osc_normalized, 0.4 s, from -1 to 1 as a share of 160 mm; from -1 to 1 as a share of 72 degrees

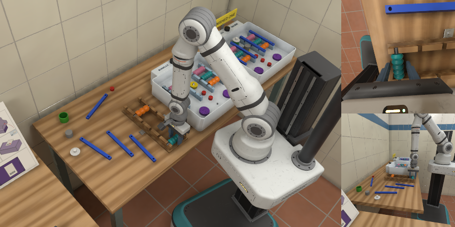R 227 -262 33, 0 0 -100, 23 -97 0, 44. Base. Camera 796 485 1255, -38 -54 -75, -85 51 7

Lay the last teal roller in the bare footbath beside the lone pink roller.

[0.000, 0.000, 0.000, 0.000, 0.000, 0.000, 1.00, 0.000, 0.000, 0.000]
